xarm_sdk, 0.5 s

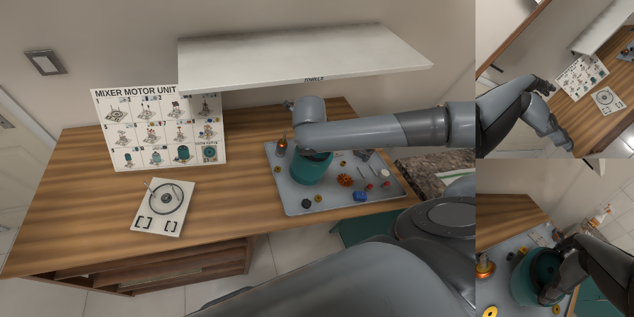R 452 -417 1047, -1 0 -100, 7 -100 0, 92, tips 16 -7 124, 28 99 125, 6 104 125, -13 40 61. L 390 328 1486, 0 1 -100, -94 35 0, 96, tips 17 13 122, 29 -106 123, 6 -107 125, -18 -107 121. Base. Head -20 54. Camera 120 -25 1590, 56 -20 -80, -34 -94 0
right.set_servo_cartesian([452.4, -417.3, 1047.2, -179.9, 0.3, 4.1])
right.set_gripper_position(816)
right.move_thumb(16.1, -7.2, 123.6)
right.move_index(28.3, 98.7, 124.8)
right.move_middle(5.6, 104.2, 124.8)
right.move_ring(-13.2, 40.3, 60.9)
left.set_servo_cartesian([389.9, 328.2, 1486.4, 179.9, 0.4, -110.2])
left.set_gripper_position(850)
left.move_thumb(16.9, 12.7, 121.9)
left.move_index(29.1, -106.0, 123.5)
left.move_middle(5.6, -106.9, 124.6)
left.move_ring(-18.0, -107.0, 121.0)
base.move(0.0, 0.0, 0.0)
head.move(-19.7, 53.6)

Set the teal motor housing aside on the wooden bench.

right.set_servo_cartesian([449.8, -409.6, 1083.8, -179.8, 0.3, 4.6])
right.set_gripper_position(687)
right.move_thumb(17.5, 16.3, 126.7)
right.move_index(27.5, 86.1, 126.7)
right.move_middle(5.6, 88.7, 125.6)
right.move_ring(-13.3, 41.3, 57.8)
left.set_servo_cartesian([389.7, 328.4, 1486.5, 179.9, 0.4, -110.2])
base.move(0.2, 0.0, 0.0)
